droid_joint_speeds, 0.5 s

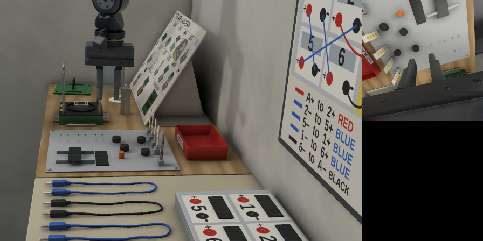R joints 22 41 84 0 55 69, 501 -176 929, 0 0 -100, -100 2 0, 26. Torso joints 520. Base. Camera 425 -1414 1283, 19 93 -31, 98 -18 7

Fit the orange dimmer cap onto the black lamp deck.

[0.26, 0.49, -0.46, 0.01, -0.03, -0.23, 0.76, 0.000, 0.000, 0.000, 0.000]
